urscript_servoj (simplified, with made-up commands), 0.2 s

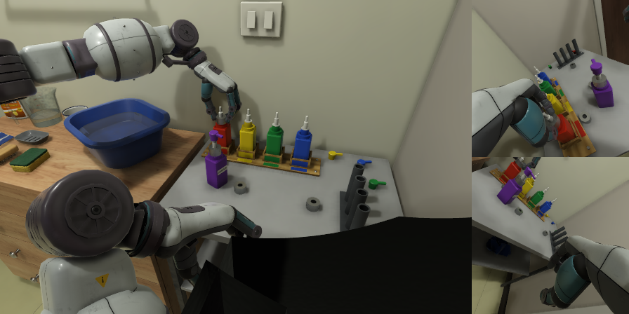R joints 16 -5 -52 138 -67 -115 19, 378 -18 911, 0 -39 -92, 95 -29 12, 50, tips 22 23 154, 30 93 155, 6 93 154. L joints 91 43 -67 70 105 -71 -61, 833 244 937, 1 -1 -100, -18 98 -1, 22, tips 20 -35 153, 30 -82 154, 6 -73 154. Torso joints 479. Base. Camera 163 -145 1306, 74 37 -57, 44 -90 -2
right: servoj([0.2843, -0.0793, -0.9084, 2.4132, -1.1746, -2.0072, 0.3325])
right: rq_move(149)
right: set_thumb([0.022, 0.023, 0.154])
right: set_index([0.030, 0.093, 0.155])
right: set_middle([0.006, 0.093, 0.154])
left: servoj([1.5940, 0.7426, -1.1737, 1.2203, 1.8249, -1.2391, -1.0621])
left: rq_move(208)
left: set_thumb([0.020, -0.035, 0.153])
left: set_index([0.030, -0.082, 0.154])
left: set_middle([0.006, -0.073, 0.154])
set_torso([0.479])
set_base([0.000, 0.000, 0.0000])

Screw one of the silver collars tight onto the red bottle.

right: servoj([0.2830, -0.0790, -0.9112, 2.4142, -1.1774, -2.0080, 0.3332])
right: rq_move(148)
right: set_index([0.030, 0.092, 0.155])
right: set_middle([0.006, 0.094, 0.154])
left: servoj([1.6094, 0.6861, -1.1615, 1.1241, 1.8634, -1.3844, -1.2652])
left: rq_move(240)
left: set_thumb([0.024, -0.051, 0.149])
left: set_index([0.029, -0.069, 0.151])
left: set_middle([0.006, -0.070, 0.152])
set_base([0.000, 0.000, 0.0004])
